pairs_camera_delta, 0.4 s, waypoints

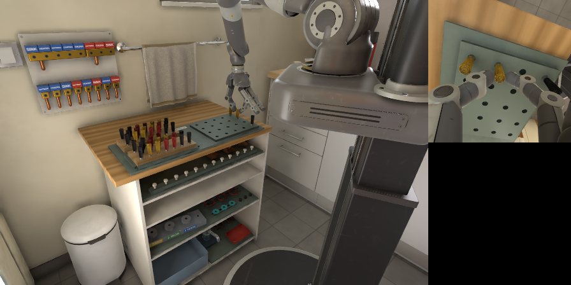R 115 -169 1242, 3 91 42, 79 23 -57, 15, tips 0 -20 176, 30 121 160, 0 18 178, -30 123 158. Base. Camera 485, 1 -89 -45

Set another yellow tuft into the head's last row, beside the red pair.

position x=+0 y=-3 z=-2 rotation rx=+0.1 ry=+0.0 rz=+0.0 grip=-15 thumb thumb_x=+0 thumb_y=+3 thumb_z=-1 index index_x=+0 index_y=+0 index_z=+0 middle middle_x=+0 middle_y=-5 middle_z=-2 ring ring_x=+0 ring_y=-3 ring_z=+2 | base forward=+0 left=+0 turn_left=+0.0
